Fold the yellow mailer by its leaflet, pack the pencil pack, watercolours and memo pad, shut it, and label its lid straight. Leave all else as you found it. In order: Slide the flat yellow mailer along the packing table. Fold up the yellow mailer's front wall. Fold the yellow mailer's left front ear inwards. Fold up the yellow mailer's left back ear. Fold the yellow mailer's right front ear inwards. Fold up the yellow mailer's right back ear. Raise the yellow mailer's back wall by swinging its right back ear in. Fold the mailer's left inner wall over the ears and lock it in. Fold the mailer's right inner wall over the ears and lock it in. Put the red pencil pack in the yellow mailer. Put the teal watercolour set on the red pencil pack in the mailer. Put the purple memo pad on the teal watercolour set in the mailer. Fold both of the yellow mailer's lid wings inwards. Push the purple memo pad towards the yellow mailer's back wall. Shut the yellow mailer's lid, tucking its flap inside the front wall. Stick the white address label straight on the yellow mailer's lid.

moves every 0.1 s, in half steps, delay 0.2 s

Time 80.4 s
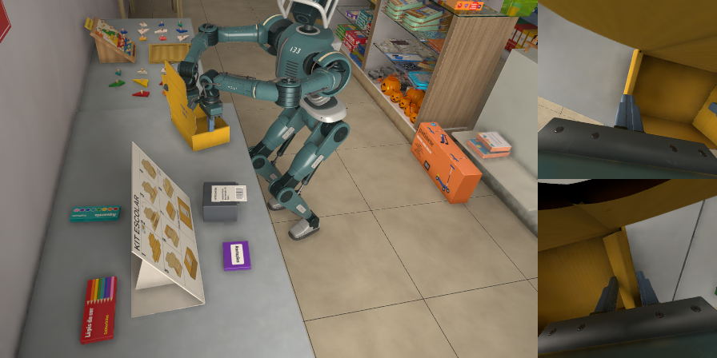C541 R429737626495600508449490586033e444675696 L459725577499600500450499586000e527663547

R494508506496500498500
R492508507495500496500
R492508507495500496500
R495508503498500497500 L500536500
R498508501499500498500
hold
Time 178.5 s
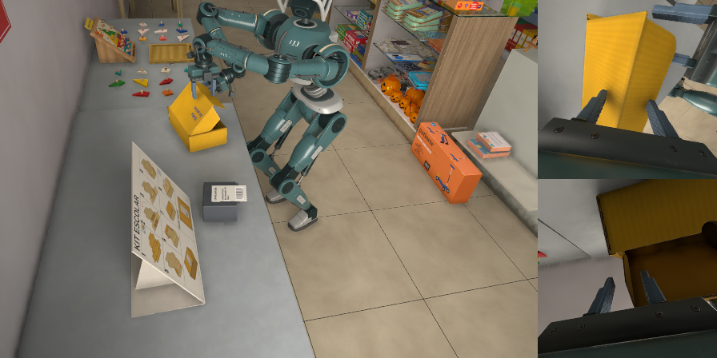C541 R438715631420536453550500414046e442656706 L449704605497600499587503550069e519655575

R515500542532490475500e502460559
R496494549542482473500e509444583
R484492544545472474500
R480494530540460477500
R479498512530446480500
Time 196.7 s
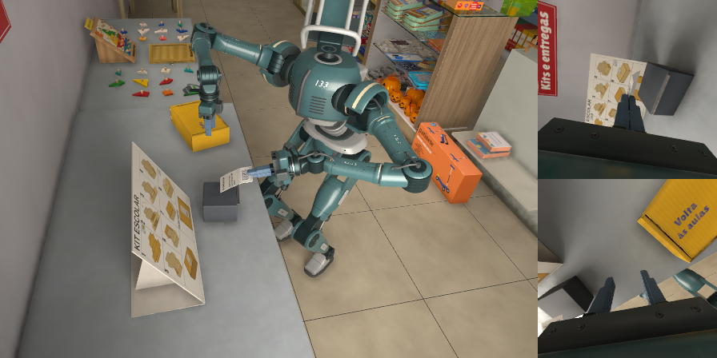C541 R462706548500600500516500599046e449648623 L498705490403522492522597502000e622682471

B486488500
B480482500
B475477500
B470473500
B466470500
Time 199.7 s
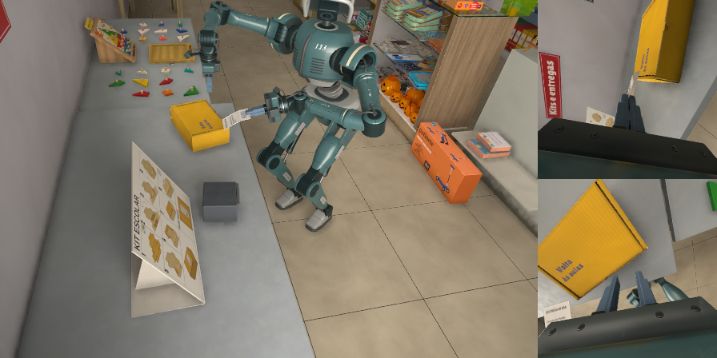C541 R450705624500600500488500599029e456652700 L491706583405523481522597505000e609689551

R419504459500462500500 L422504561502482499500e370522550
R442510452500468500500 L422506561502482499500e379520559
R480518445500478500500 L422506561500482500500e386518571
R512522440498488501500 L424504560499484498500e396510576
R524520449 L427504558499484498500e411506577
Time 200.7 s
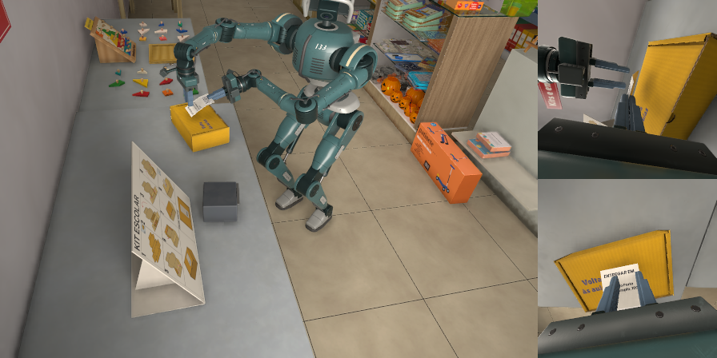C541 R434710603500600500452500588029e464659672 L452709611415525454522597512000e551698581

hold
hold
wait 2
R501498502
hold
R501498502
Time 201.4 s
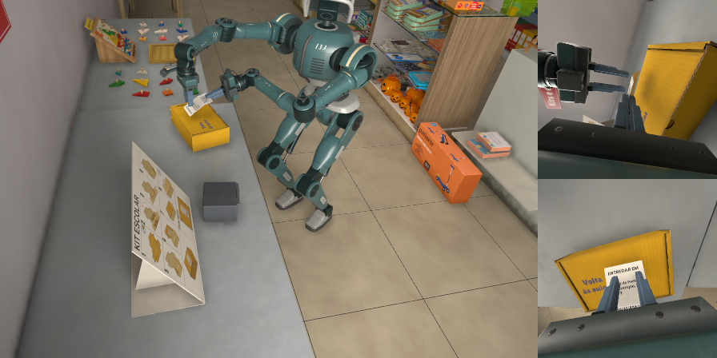C541 R434710603500600500452500588029e464659672 L451709612415525454521597512000e549698583

hold
hold
R500508496 L497506499500498500500
R499516494500498500500 L496512498
R495524491 L494522497500498500500
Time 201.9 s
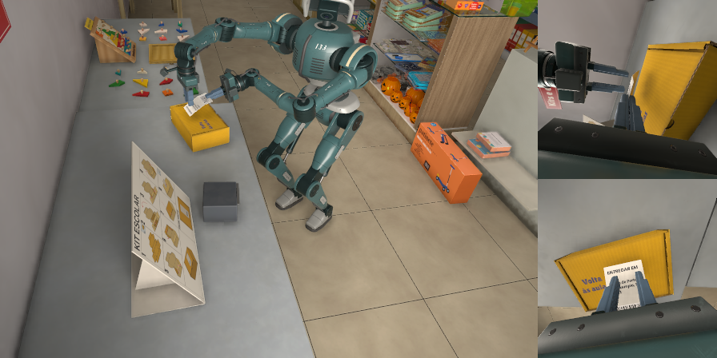C541 R434710603500600499452501588029e464659673 L451709612415525453521597512000e549698583

R494528490500498500500 L491526496500498500500
R497528490 L494530497500498500500
R496520493500498500500 L497532499
L502532503
L505528504
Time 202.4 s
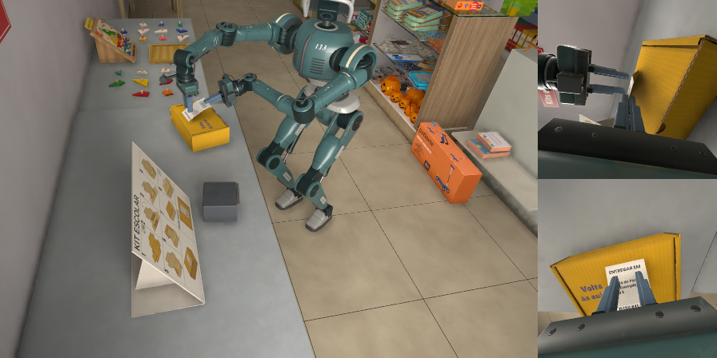C541 R433717601500600500451500587029e465663669 L449715611416525452521597512000e549701585

R502500499 L507522505
L505516501
L503508501
hold
hold
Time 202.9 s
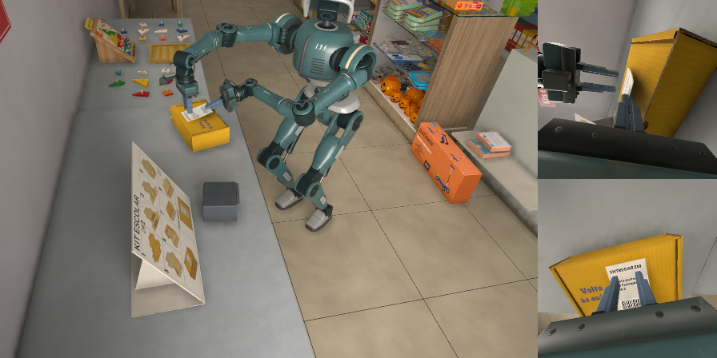C541 R433717600500600500450501587029e466663668 L450721612416525452521597512000e550704586

R500508500
R500518500
R500528500
R500532500
R500530500
R500524500
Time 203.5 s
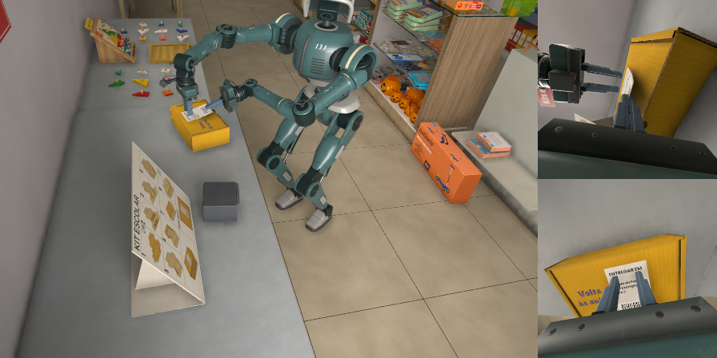C541 R433721600500600500450500587029e466665668 L450721612416525452521597512000e550704586

R500522500
R498524501
R498526501502500499500
hold
hold
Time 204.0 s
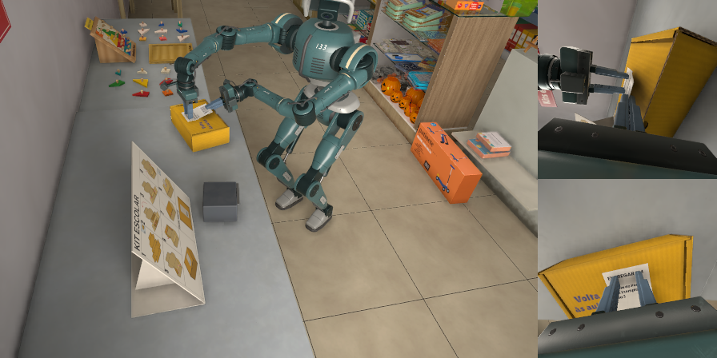C541 R433723600499600499450501587029e465667669 L450721612416524452521597512000e550704586

L497502499500500500500
hold
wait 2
L499502498502500499512
hold
hold
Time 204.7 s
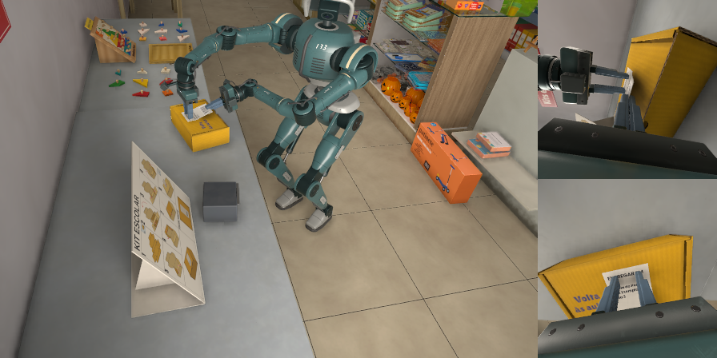C541 R433723600499600499450500587029e465667669 L450721612416524452521597512000e550704586

hold
L500502500
L507502505
L520500511500498500500
L535498521
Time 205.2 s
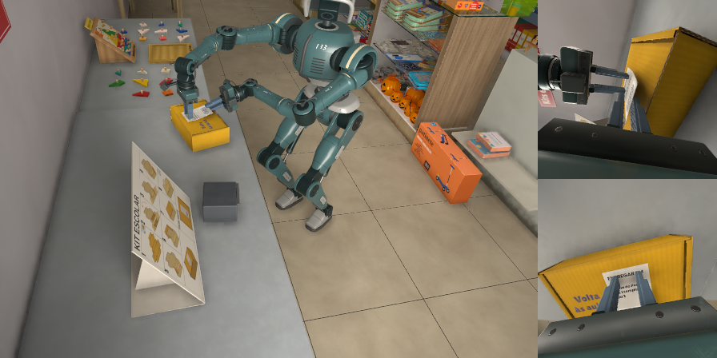C541 R433723600499600499450500587029e465667669 L451721612416525452521597512012e550704586

L546494527
L551490528500500500500
L547490526
L537492520e502500496
L524496514
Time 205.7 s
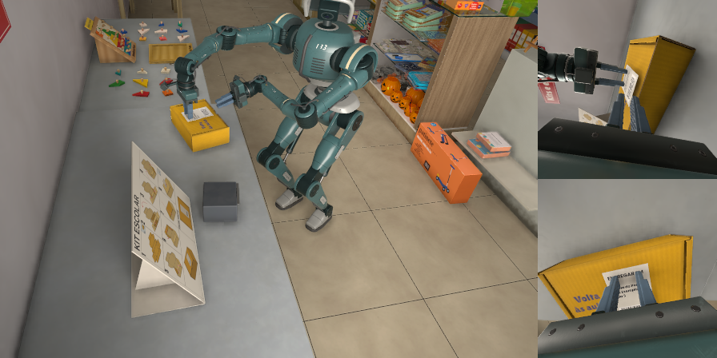C541 R433723600499600499450500587029e465667669 L462719619416524451521597512012e552706585

hold
L500502500
hold
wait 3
L494504497
hold
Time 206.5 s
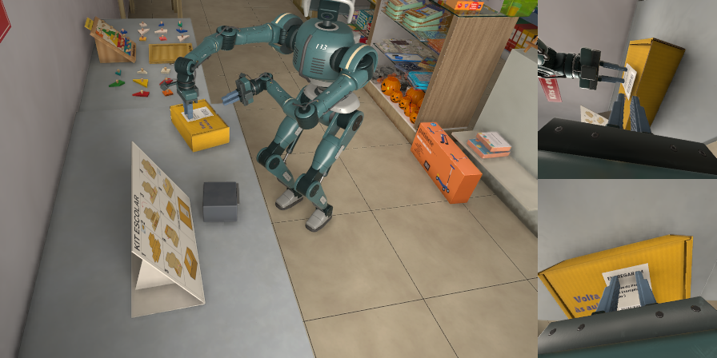C541 R433723600499600499450500587029e465667669 L467717622416524451521597512012e552707585

hold
hold
R500516500
R501506502
R508494507
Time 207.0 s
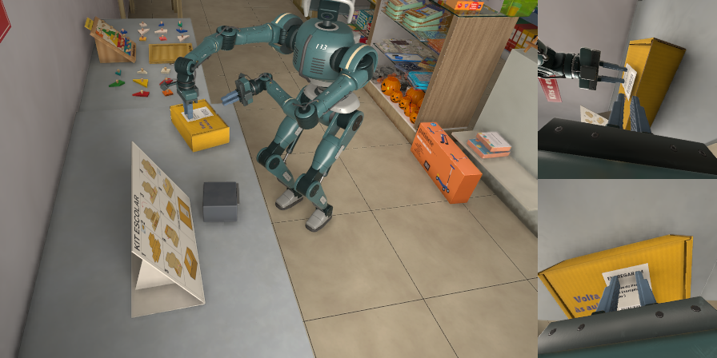C541 R433723600499600499450500587029e465667669 L467718621416524451521597512012e552707585

R519482512
R531482517 L500500500
R538496522
R531512517
R517522509500500500500
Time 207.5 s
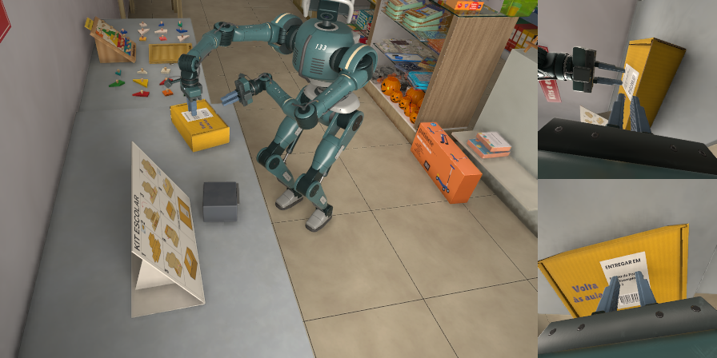C541 R438721603500600500450500587029e463664673 L466718621416524451521597512012e552707585

R506524503
R501518502
R500516500
hold
hold
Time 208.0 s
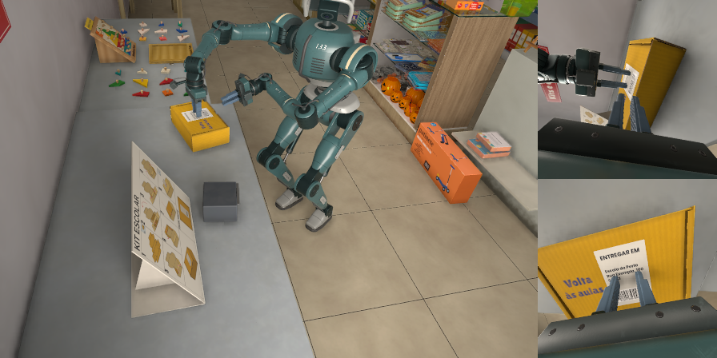C541 R441724605500600499450500587028e460664678 L466718621416524451521597512012e552707585

R501504502
R505494504
R519484512
R532478519
R537492520
R532512516
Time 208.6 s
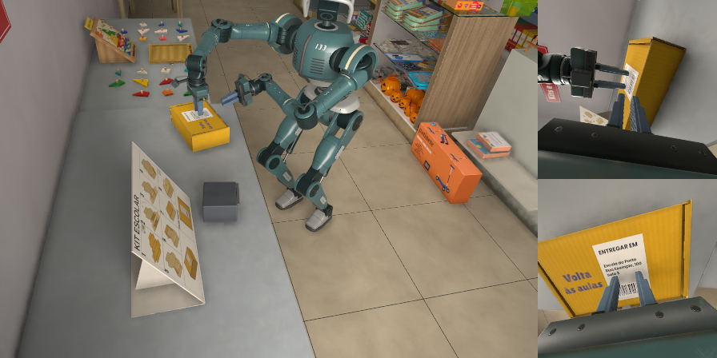C541 R444722607500600500450500587029e460663680 L466718621416524451521597512012e552707585

R519526510
R506530503
R500522500500500500500
R498520501
R498518501
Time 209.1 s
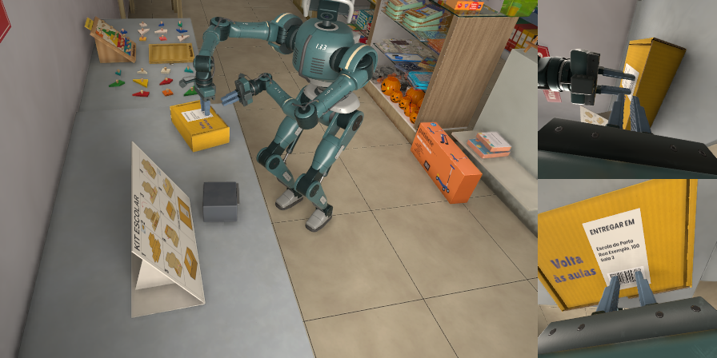C541 R450725610500600499450501587028e458663685 L466718621416524451521597512012e552707585

R498512501
R498494501
R498474501
R500462500
R500466500
R500482500
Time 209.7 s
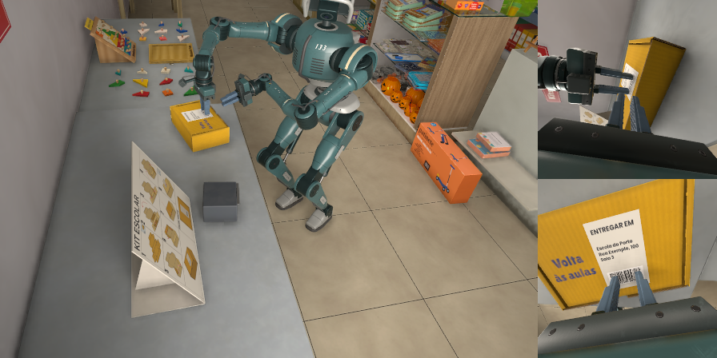C541 R449723610500600500450500587029e458662685 L466718621416524451521597512012e552707585

hold
hold
hold
R500492500500500500540 L501498502502500499540
R501480502500500500540 L504494502502500499540
R503464501500500500538 L506490503502500496540
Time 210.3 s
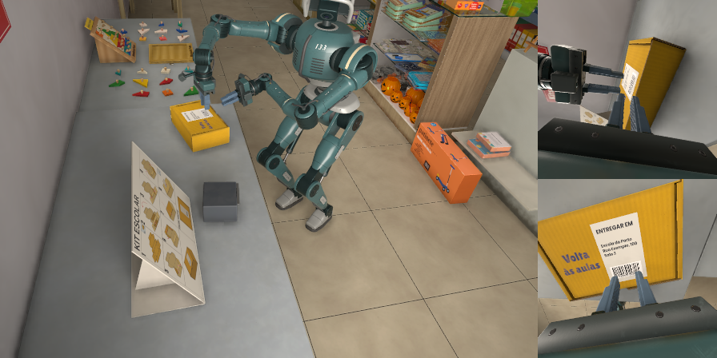C541 R450718610500600500450500587029e458660685 L466718621416524451521597512012e552707585

R504454502e505472504 L506486503501500495539
R504448502 L506484503503500494500
R504450502 L506484503504500495500
R503462501 L505488504502500496500
R503474501 L504490502501500497500
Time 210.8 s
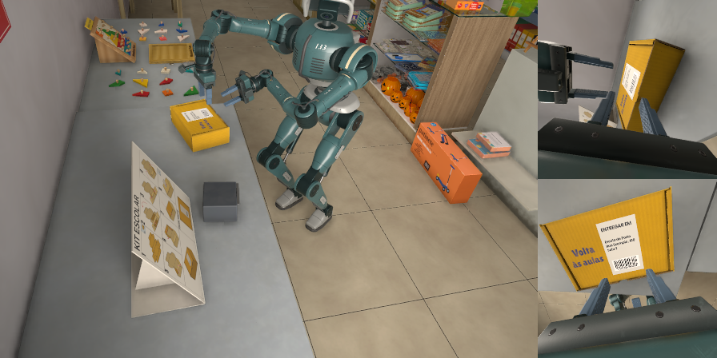C541 R450708610500600500450500587068e459655686 L468715622417529452525596514048e552706585

R501486502
hold
hold
hold
hold
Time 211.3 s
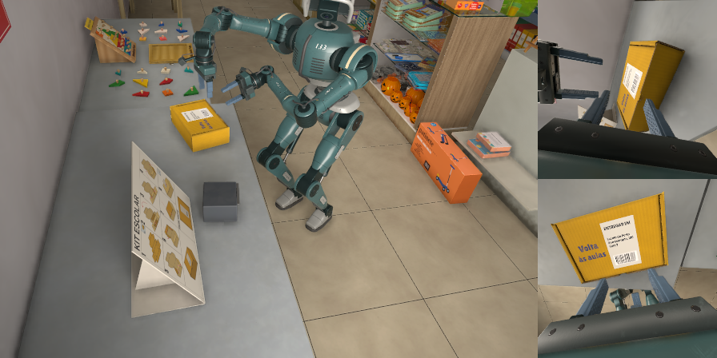C541 R451702611500600500450500587070e459652686 L468713622418531452527595515060e551705585

hold
L503500501
hold
hold
hold
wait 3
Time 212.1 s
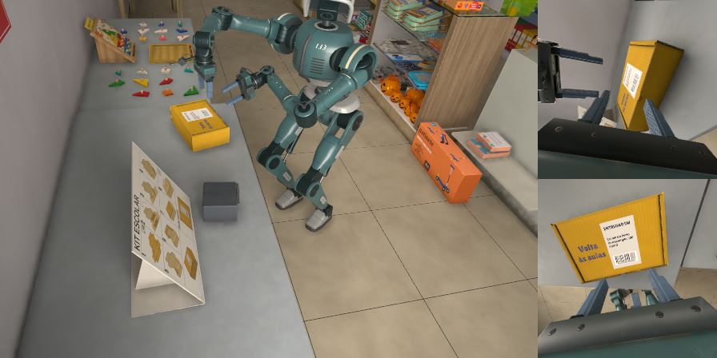C541 R451702611500600500450500587070e459652686 L469713623418531452527595515060e552705585

hold
hold
hold
hold
hold
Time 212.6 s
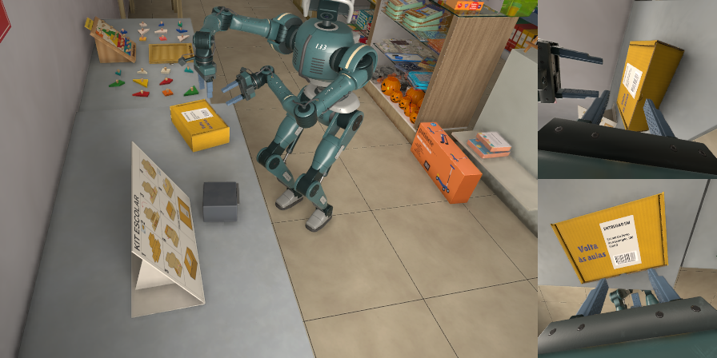C541 R451702611500600500450500587070e459652686 L469713623418531452527595515060e552705585

done
